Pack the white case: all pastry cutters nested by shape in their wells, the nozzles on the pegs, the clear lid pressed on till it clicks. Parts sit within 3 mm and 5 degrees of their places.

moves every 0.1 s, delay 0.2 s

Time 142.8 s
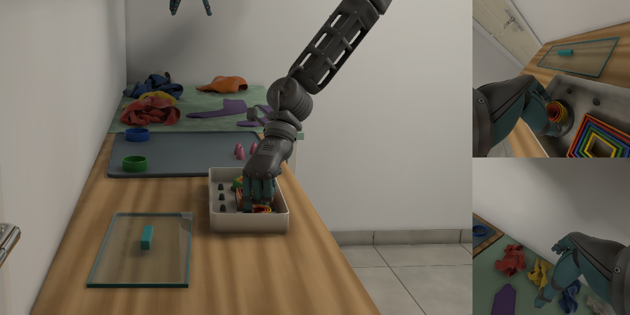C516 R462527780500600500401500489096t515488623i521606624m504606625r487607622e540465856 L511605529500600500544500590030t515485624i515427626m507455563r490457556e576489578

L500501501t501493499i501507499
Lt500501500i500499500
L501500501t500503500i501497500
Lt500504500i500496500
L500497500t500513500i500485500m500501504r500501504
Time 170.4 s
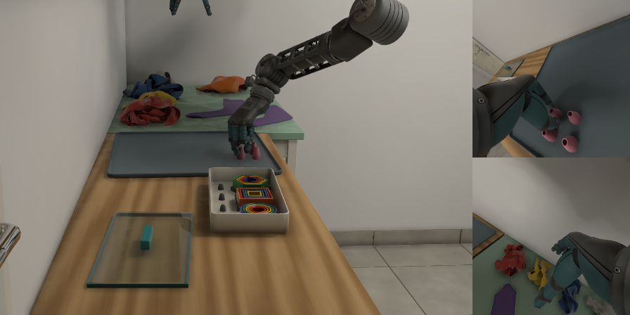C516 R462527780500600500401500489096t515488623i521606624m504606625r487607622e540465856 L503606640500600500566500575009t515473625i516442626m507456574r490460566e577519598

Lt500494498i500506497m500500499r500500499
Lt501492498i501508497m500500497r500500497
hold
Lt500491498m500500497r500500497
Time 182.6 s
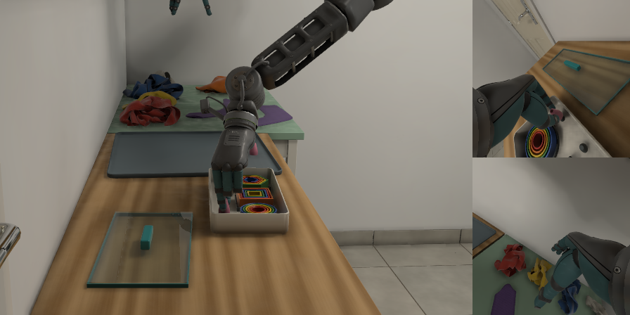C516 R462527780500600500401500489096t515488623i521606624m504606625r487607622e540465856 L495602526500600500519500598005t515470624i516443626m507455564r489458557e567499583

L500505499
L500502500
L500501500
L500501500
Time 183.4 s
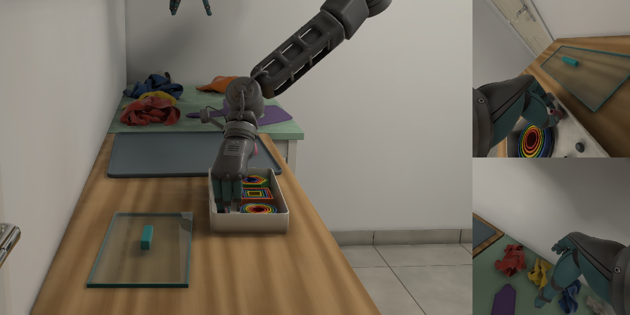C516 R462527780500600500401500489096t515488623i521606624m504606625r487607622e540465856 L495605526500600500519500598006t515470625i516444626m507455564r489458557e565503586

L500500500t500503500i500497500
Lt500505500i499495500
L500499500t500510500i499485499m500499503r500501504
L500497500t500506500i499488499m500499504r500501505
L500486500t500501500i500493500m500500505r501501506
L501476503500501500500t500497500m500502506r501501505
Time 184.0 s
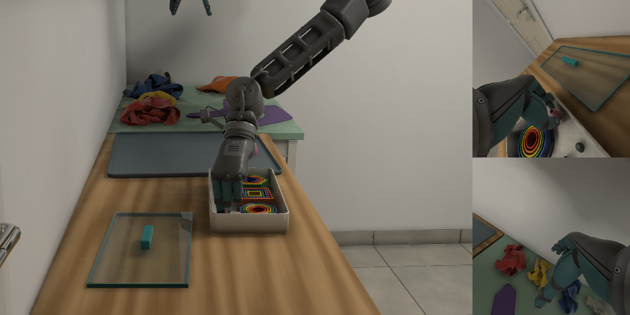C516 R462527780500600500401500489096t515488623i521606624m504606625r487607622e540465856 L495605527500600500519500598018t515478625i515434626m507455566r489459559e565503586

L502471517500503500500i500501500
L504474537501505499500m500501504
L505484553501507499500
L505494559501507500500
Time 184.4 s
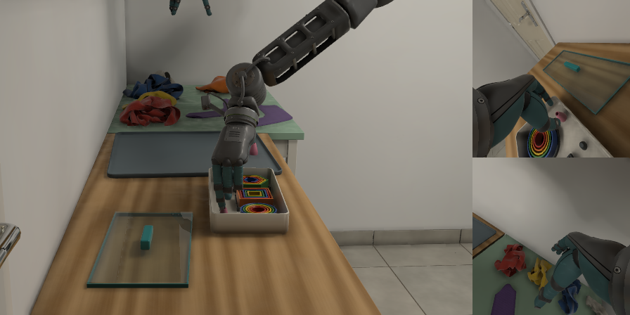C516 R462527779500600500401500489096t515488623i521606624m504606625r487607622e540465856 L495597529500600499520501598018t515476625i515430626m507457572r490460565e570496582

L506500561501507500500
L505501561501507500500e505493497
L505500561501507500500
L505500560500507500500
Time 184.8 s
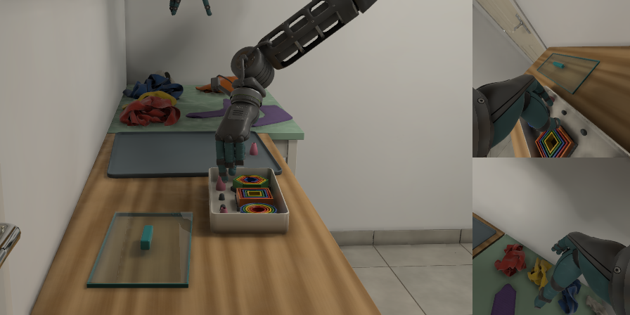C516 R462527780500600500401500489096t515488623i521606624m504606625r487607622e540465856 L497593554500600500531500595017t515476625i515430625m507457573r490460566e577488578

L506500560500507500500
L505501561501507500500
L504500561501507500500
L505500560501507500500
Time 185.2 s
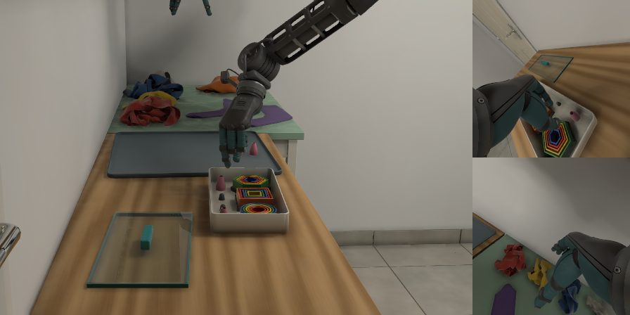C516 R462527780500600500401500489096t515488623i521606624m504606625r487607622e540466856 L498593579500600499540501592017t515476625i515430625m507457574r490460566e578491579

L505500560500507500500
L505500560500508500500e497524513
L504500561500508500500e496526515
L504500560500507500500e496528518
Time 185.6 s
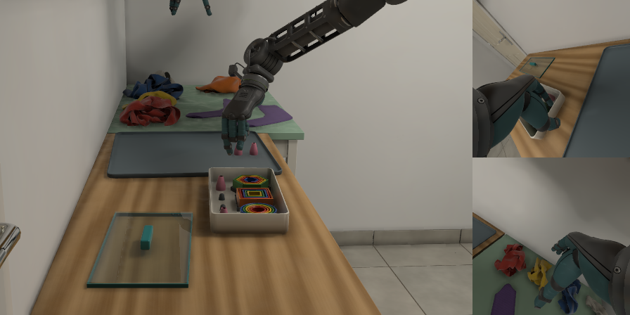C516 R462527780500600500401500489096t515488623i521606624m504606625r487607622e540466856 L500593603500600500549500587017t515476625i515430625m507457574r490460566e578500583

L505500560501507500500e496530521
L505500561501507500500e495530523
L505502560500507500500e494531526
L504505557500507500500
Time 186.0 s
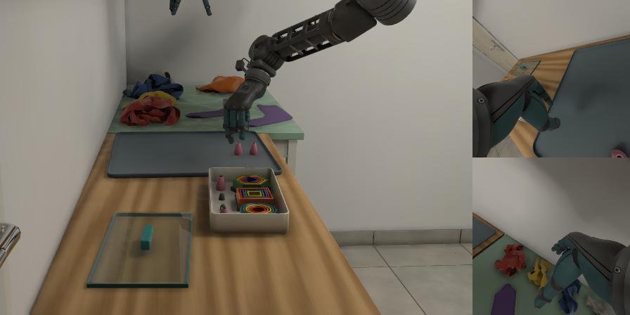C516 R462527780500600500401500489096t515488623i521606624m504606625r487607622e540466856 L501593628500600500558500582017t515476625i515430625m507457574r490460566e576511591

L504513543500506500500
L503518526500504500500
L501514510500502500500
L500506503
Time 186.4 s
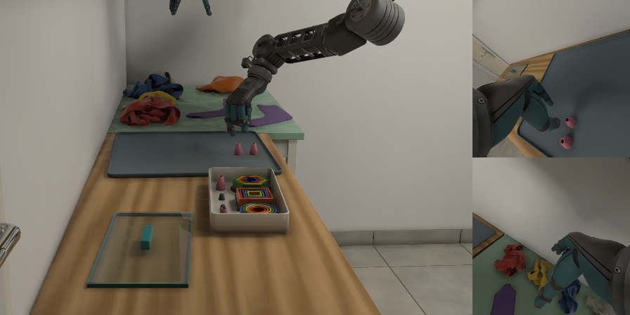C516 R462527780500600500401500489096t515488623i521606624m504606625r487607622e540465856 L502595647500600500564500577017t515476625i515430625m507457574r490460566e574520599

hold
hold
L500504500t500499500
L500509501t500494499i500505499m500500499r500500499
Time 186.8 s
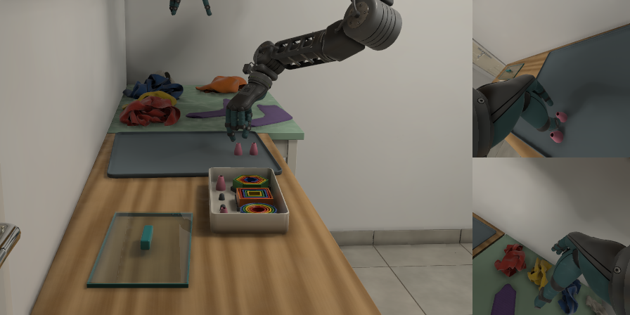C516 R462527780500600500401500489096t515488623i521606624m504606625r487607622e540465856 L502599650500600500566500575017t515476625i515430625m507457574r490460566e574522602

L500513501t500499500i500501500m500500501r500500501
L500514500t500496499i500504499m499500500r499500500
L500513500t500502500i500499500m500500501r500500501
L501510500
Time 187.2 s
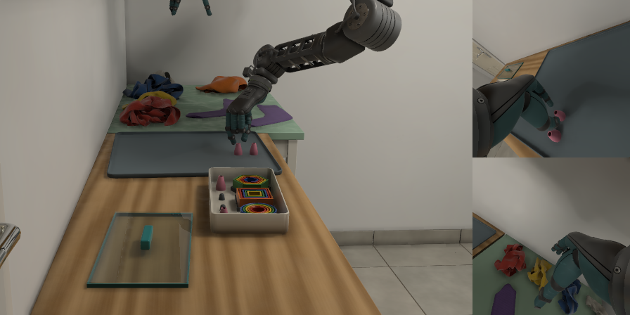C516 R462527780500600500401500489096t515488623i521606624m504606625r487607622e540465856 L502603650500600500566500575013t515473624i515432625m507457573r490460566e574524604

hold
L500502500
hold
hold
